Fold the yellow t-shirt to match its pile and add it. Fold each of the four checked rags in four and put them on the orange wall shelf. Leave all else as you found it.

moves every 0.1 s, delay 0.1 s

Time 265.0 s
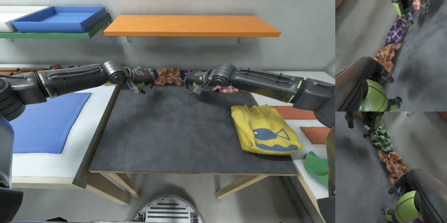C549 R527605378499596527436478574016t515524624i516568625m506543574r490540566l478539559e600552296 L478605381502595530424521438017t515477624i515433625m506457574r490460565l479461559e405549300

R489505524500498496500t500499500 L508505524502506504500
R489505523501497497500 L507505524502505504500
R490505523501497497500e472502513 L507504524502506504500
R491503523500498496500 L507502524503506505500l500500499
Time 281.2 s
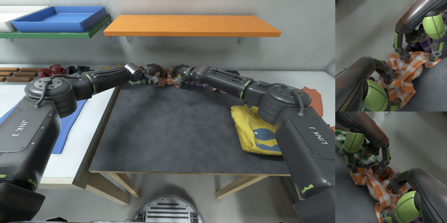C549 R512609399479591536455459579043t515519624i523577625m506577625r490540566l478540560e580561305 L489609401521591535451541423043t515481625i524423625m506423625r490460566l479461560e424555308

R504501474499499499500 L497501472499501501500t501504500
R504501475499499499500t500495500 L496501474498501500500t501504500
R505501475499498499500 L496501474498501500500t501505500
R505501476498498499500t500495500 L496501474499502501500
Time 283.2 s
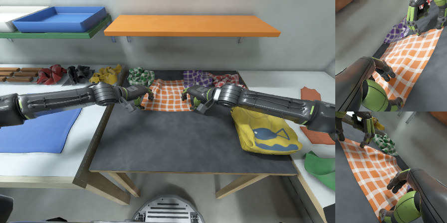C549 R526610357481595525443468576043t517518624i523577625m506577625r490540566l478540560e613559285 L476609358520595524440531426044t517482624i524423625m506423625r490460566l479461560e389554288

Rt496493500 Lt498509501
R501501498t496492500 L499501499t497509501
R501501494t495492500 L499502494500501501500
R501501489499500499500 L499502489
R501502482499499499500t496493501 L499502482499501501500t497509500
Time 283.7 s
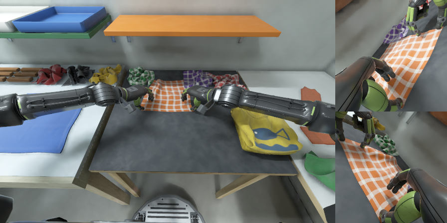C549 R525610354481595524443469576044t515517624i523577625m506577625r490540566l478540560e613560284 L476609355520595524439531427044t516482624i524423625m506423625r490460566l479461560e389554287

R500502477499498499500 L499502477499501501500
R500502474 L499502475499501501500t497509500
R499502474499499499500t498492500 L499502474499501501500
R499502474498499498500t498492500 L500502475499502502500
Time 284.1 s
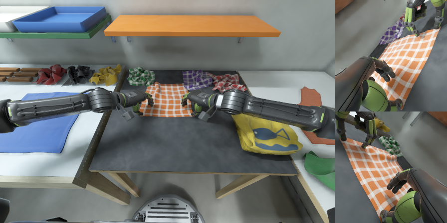C549 R525610344482596523441471575044t514518624i523577625m506577625r490540566l478540560e616561281 L476609344519596522438529427045t514484624i524423625m506423625r490460566l479461560e385556283

R499502475 L500502475
R500502475499499499500t499492500e506499492 L500502475498501501500e494500493
R500502474499498499500 L500502474498501501500t499508501e493497492
R499502474499498499500 L500502474499502501500t500508501e493500491
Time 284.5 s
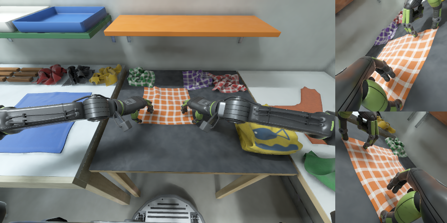C549 R524610333483596521439473574046t514516624i523577625m506577625r490540566l478540560e619560278 L477609334518596520436527428046t513485625i524423625m506423625r490460566l479461560e383555280

R499502474499499499500t500493500 L500502474499502501500
R499502474498499499500t500493501 L500503474499501501500t501507500
R499502475498498499500 L500503475499501501500t501506500
R499502479t501495501 L500503479499501501500t502506500
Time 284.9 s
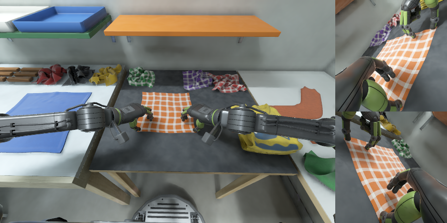C549 R524610324484597519437475574047t514515625i523577625m506577625r490540566l478540560e621561275 L477609324517597519435526429046t513484625i524423625m506423625r490460566l479461560e380556276

R500502484 L500502485499501501500
R500502491 L500502492t502506500
Rt502496500 Lt502505500
Lt502505500
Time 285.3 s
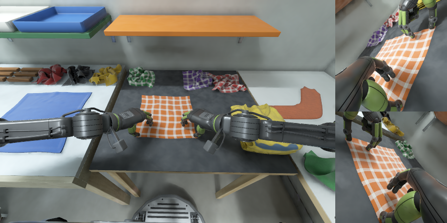C549 R523610320484597518437476574046t514515625i523577625m506577625r490540566l478540560e621561274 L477609320516597518434524429047t514485624i524423625m506423625r490460566l479461560e380556275

Lt503504500
R500502499500500499500t501503500i500497500m500497500 L499502500499500500500t502498500i500504500m500504500
R500503499497500497500t501504500i500498500m500498500r500500499l501500499 L500503500497500503500t501496500
R499503500494500495500t501504500i500497500m500497500r499500500l501500500 L500503500494500506500t501495500m500503500
R499503501492500494500t501505499i500498500m500498500r500500499l500500499 L501503500493500507500r500500499
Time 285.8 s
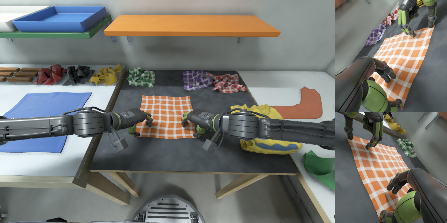C549 R524610320488598514436482574040t514519624i523574625m506574625r490540566l479540559e620560277 L477610320512598513433518428040t514481624i524427625m506427625r490460566l479461560e381555278

R499503500492500494500t501500500i500501500m500500501r500500501l500499500 L501503501493500507500t501492499i499504499m500504499r500500498l500499498
R499503500493500494500t501505500i500498500m500498500r500500499 L501503501493500507500t502487498i499506499m500507498r500500497l501500497
R499502500493500494500t501499500i501500500m500501500r500500501 L501502500493500506500t501501500i500499500m500499500r500500501l500500501
Ri500499500m500500499 Lt500506502l500500502
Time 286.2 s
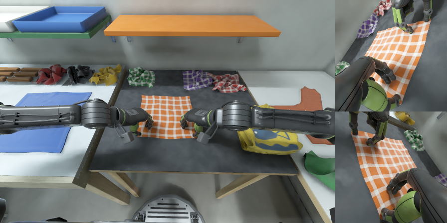C549 R524612319498600503435496576035t515523624i524573625m506573625r490540566l479539559e616557282 L477612320502600503432503427026t515472623i523431624m506431624r490460564l479461558e385552283

R500501499499500499500t501497500m500501500 L501499499499500501500t500510502
Rt501497501 L500500499t500508502
R500500499500500500500 Lt500506501
Rt501496501
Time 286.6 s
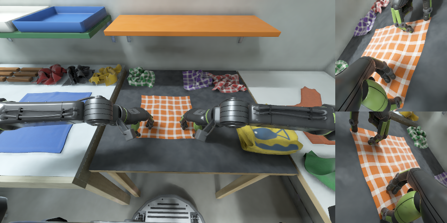C549 R524612319499600501435498576037t515521624i523573625m506574625r490540566l479539559e615556283 L477611320501600501432502427038t515480625i524427625m506427625r490460566l479461560e386551284

hold
hold
R500500500t500503500i500496500m500495500 L501501500t500495500i500504500m500504500
R499500501t500504500 L502501501t500494499
R498501502t500505500i500496500m500495500e497496503 L502501502m500505500e502496504
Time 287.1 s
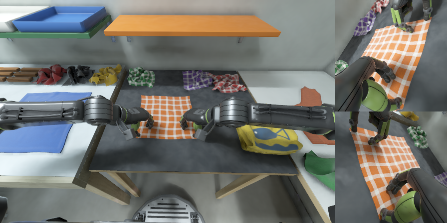C549 R523612319499600501435499576033t515522624i523570625m506570625r490540566l479539559e615556283 L477611320501600501432502427034t514479625i524430625m506430625r490460566l479461560e386551285

R498501503t500505500i500496500m500495500e497497503 L502501502t501494499i500504500m500504500e502496504
R498501503i500496500m500495500 L502500503t501496500m500504500e502500502
R498500502t500504500i500496500m500495500 L502500502500500500500i500504500m500504500
R498501502t500505500i500496500m500495500 L502500502t500497500i500504500m500504500
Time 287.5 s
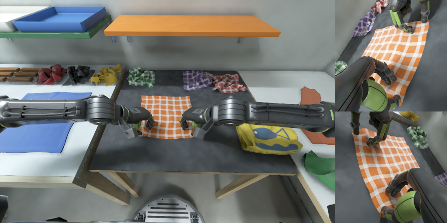C549 R523612321499600501435499576024t515526624i523565625m506564625r490540566l479539559e614555285 L478611321501600501432501427024t515474624i524434625m506435625r490460566l479461560e387550286

R498501502t500505500i500496500m500495500 L502500502t500496500m500504500
R498501502t500505500i500496500m500495500 L502500502i500504500m500505500
R498501503t500505500i500496500m500495500 L503500502t500496500i500504500m500505500
R498501503t500505500i500496500m500495500 L503500502t501496500i500504500m500505500
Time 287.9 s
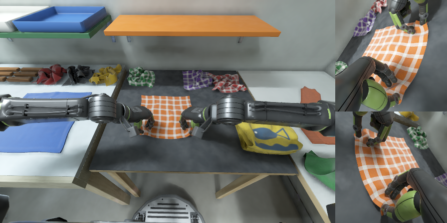C549 R522612321499600501435499576015t515530625i523561625m506559625r490540566l479539559e613555286 L479611322501600501432501427017t514470624i524438625m506439625r490460566l479461560e388550287

R498501502t500505500i500495500m500495500 L502500502t501496500i500504500m500505500
R498501502t500505500i500495500m500494500 L502500502t501496500i500504500m500505500
R498501502t500506500i500495500m500494500 L502500502t500496500i500504500m500505500
Rt500506500i500495500m500494500 Lt500496500i500504500m500505500
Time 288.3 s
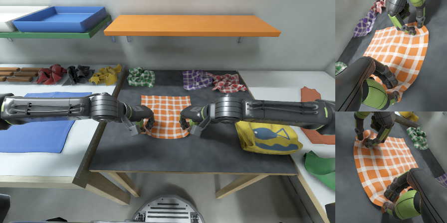C549 R521612323499600501435498576002t515536625i524555625m506552626r490540566l479539559e612555286 L480611323501600501432501427005t515465624i524444625m506446625r490460566l479461560e389550288

Rt500506499i500495500m500495499 Lt500496500i500504500m500505500
R500501500t500502499i500494499 Lt500496500i500504500m500505500
Rt500504499 Lt500495500i500504500m500505500
Rt500512497i499496498m499494497r500500499 L500501499t500493500i500505500m500501500
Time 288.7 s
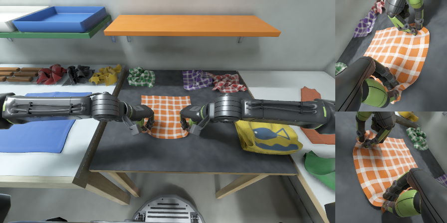C549 R521612323499600501435498576000t515535625i524550626m507550626r490540566l479539559e612555287 L480611323501600501432502427001t515465625i524447625m506450626r490460566l479461560e389550288

Rt501519494i498495497m499492495r500500497l501501498 Lt500498499i500505499m500501499
Rt502523492i497493497m498489494 Lt501492498i499503499m499505498
Rr500500497l501500497 Lt501485495i498506498m499509496r500500498l500500498
Rr500500497l500500497 Lt502478493i497508497m499512495r500500497
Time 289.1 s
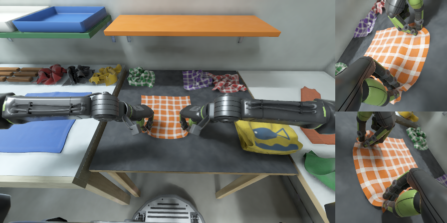C549 R520612323499600501435498576000t515538625i524552626m503548625r490540564l479539557e612555287 L480611323501600501432502427000t515465626i524450626m506450626r490460566l479461559e389550288

Rm502491495r500500497 Lt502477492i497509496m499512494l501500497
Rr500500497l500500498 Lr500500497
Rr500500497l500501498 Lr500500497l501499497
R500501499i497490496l501501498 Lr500500497
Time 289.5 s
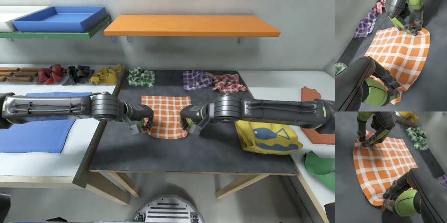C549 R521612323499600501435498576000t518539625i524552626m507549626r490540560l479539555e612555287 L480611323501600502432502427000t515465626i524450625m507450627r490460563l479461557e389550288

Rr500501497l500501498 Lr500500497l500500498
Rl500501498 Lr500500497l500500498
Ll500500498
Rr500501499l500501499 Lr500499498l500499498
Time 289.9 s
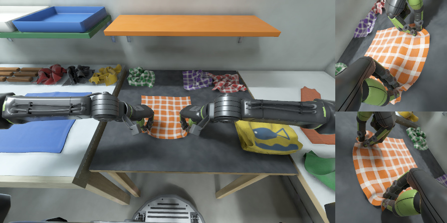C549 R520612323499600501435498576000t518538625i524553626m508549626r490541557l478541552e612556287 L480611323501600502432502427000t515465626i524450625m507450627r490460559l479460553e389550288

R500500499 L499501499l500499498
R500499499r499501499 L499500499r500499498
R500497499r499501499 L500498499r499499499l500499499
R500494499r500502499 L500494499
R500491500 L500491500r499498499
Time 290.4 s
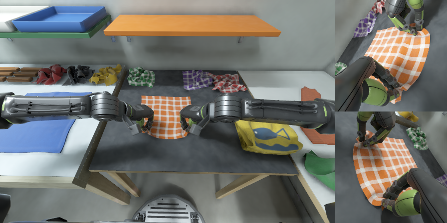C549 R521610322499600501435498576000t518538625i523553626m508549626r490543556l478542551e612555286 L480610323501600501432501427000t515464626i524450625m507450627r490458557l478458551e389550287

R500489500 L500489500
R501488501 L500488501
R501487503 L499487503
R501488504 L499488504
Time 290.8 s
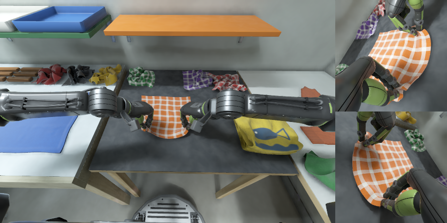C549 R521605324499600501435498576000t518538625i523552626m508549626r490543556l478542551e613553286 L480605324501600501432502427000t515464626i524450625m507450627r490457556l478458551e389547287

R501490503 L499490503
R501493501 L500493501
L500496500
hold
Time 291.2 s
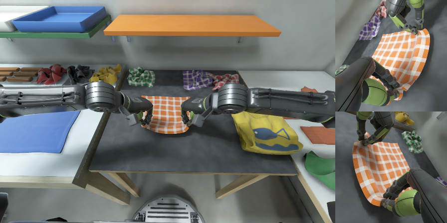C549 R521603324499600501435498576000t518538625i523552626m508549626r490543556l478542551e613551286 L479603325501600501432502427000t515464626i524450625m507450627r490457556l478458551e389546287

hold
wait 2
R500499500 L500499500
hold
L500499500
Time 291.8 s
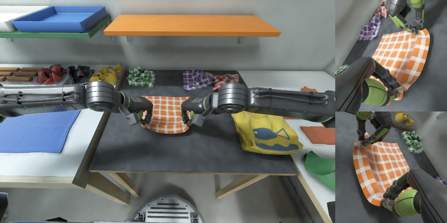C549 R521603325499600501435498576000t518538625i523552626m508549626r490543556l478542551e613551286 L479603325501600501432502427000t515464626i524450625m507450627r490457556l478458551e389546287

hold
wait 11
R500493498 L499493498
R499485497 L499485497
R499476495 L499476495
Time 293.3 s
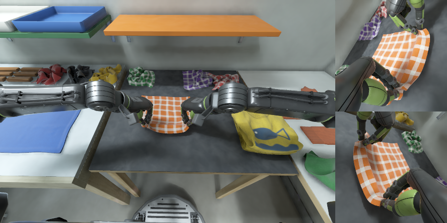C549 R521602324499600501435498576000t518538625i523552626m508549626r490543556l478542551e613550286 L479601325501600501432502427000t515464626i524450625m507450627r490457556l478458551e388545286

R499471493 L499470494
R499467493e500481499 L499467493e498482495
R499467493e500480498 L499468492e498482495
R499468492e500482498 L500468492e498484495
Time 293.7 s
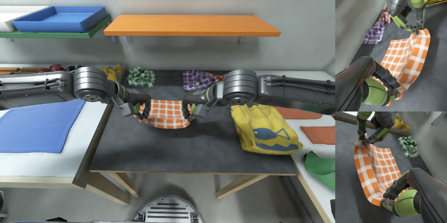C549 R521589322499600502435498576000t518538625i523552626m508549626r490543556l478542551e613543285 L479589323501600502432502427000t515465626i524450625m507450627r490457556l478458551e387538284

R499469491 L500468492e500486496
R499468490 L500468491e500487496
R500467490500499500500 L500468490e499486495
R500468490 L500468490e500485495
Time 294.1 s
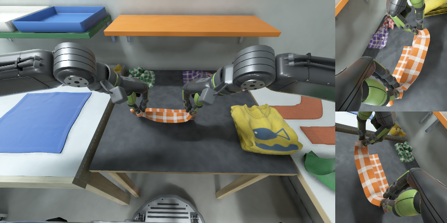C549 R520574318499600502435498576000t518538625i523552626m508549626r490543556l478542551e613536284 L478574319501600502432502427000t515464626i524450625m507450627r490457556l478458551e387532282

R500468491 L500467491e501486496
R500468494 L500468494e502487497
R500469497 L500469497e503487498
R500474499 L501474499e503489499
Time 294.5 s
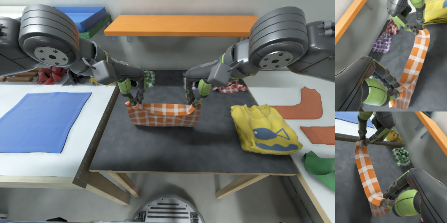C549 R520561316499600502435498576000t518538625i523552626m508549626r490543556l478542551e612529283 L478561317501600502432502427000t515464626i524450625m507450627r490457556l478458551e388526281

R500481499 L501481499
R500490499 L500490499
R500496498
hold
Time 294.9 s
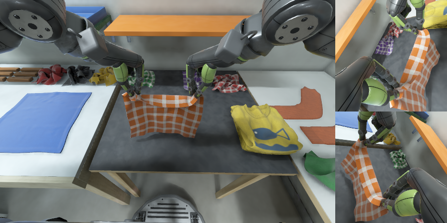C549 R520556316499600501435498576000t518538625i523552626m508549626r490543556l478542551e611527283 L478556317501600501432501427000t515464626i524450625m507450627r490457556l478458551e389524281

hold
hold
hold
hold
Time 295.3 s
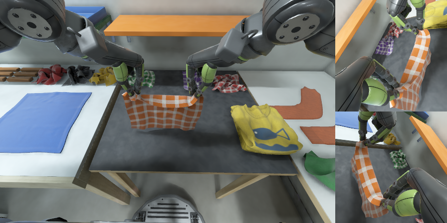C549 R520556316499600501435498576000t518538625i523552626m508549626r490543556l478542551e611527283 L478556317501600501432501427000t515465626i524450625m507450627r490457556l478458551e389524281

hold
hold
hold
hold
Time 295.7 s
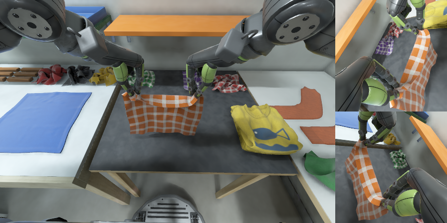C549 R520556316499600501435498576000t518538625i523552626m508549626r490543556l478542551e611527283 L478556317501600501432501427000t515465626i524450625m507450627r490457556l478458551e389524280

hold
hold
hold
hold
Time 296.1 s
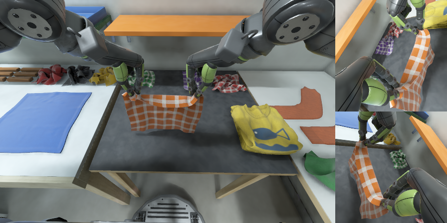C549 R520556316499600501435498576000t518538625i523552626m508549626r490543556l478542551e611527283 L478556317501600501432501427000t515465626i524450625m507450627r490457556l478458551e389524280

hold
hold
hold
hold
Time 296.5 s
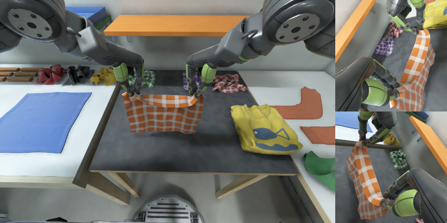C549 R520556316499600501435498576000t518538625i523552626m508549626r490543556l478542551e611527283 L478556317501600501432501427000t515465626i524450625m507450627r490457556l478458551e389524280

hold
hold
hold
hold
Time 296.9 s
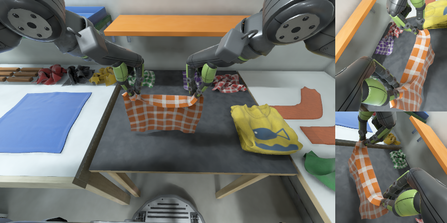C549 R520556316499600501435498576000t518538625i523552626m508549626r490543556l478542551e611527283 L478556317501600501432502427000t515465626i524450625m507450627r490457556l478458551e389524280

hold
hold
hold
hold
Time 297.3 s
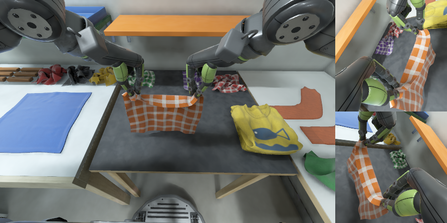C549 R520556316499600501435498576000t518538625i523552626m508549626r490543556l478542551e611527283 L478556317501600501432502427000t515465626i524450625m507450627r490457556l478458551e389524280

hold
hold
hold
hold
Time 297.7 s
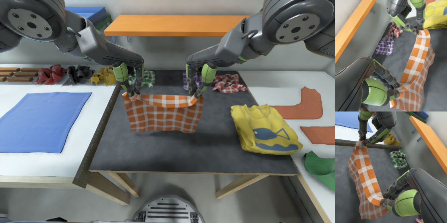C549 R520556316499600501435498576000t518538625i523552626m508549626r490543556l478542551e611527283 L478556317501600501432502427000t515465626i524450625m507450627r490457556l478458551e389524280

hold
hold
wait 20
R500501505 L500501505
R500504512 L500504512
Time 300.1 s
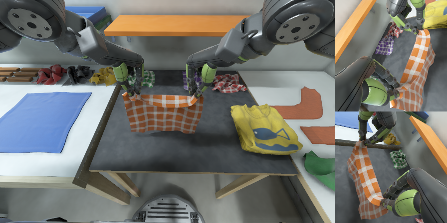C549 R520556317499600502435498576000t518538625i523552626m508549626r490543556l478542551e611527283 L478556318501600501432502427000t515465626i524450625m507450627r490457556l478458551e389524281

R501508520 L501508519
R501511525 L501511524
R501513526 L501513526
R500515524 L500515525
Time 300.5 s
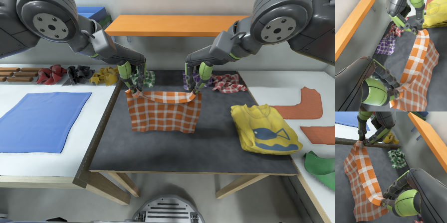C549 R521560325499600501435499576000t518538625i523552626m508549626r490543556l478542551e609531286 L479560326501600501432501427000t515465626i524450625m507450627r490457556l478458551e391528285

R501516523 L500516523
R501516523 L500517523e504507507
R501517523 L501517523e506506508
R501518523 L501517523e506509509
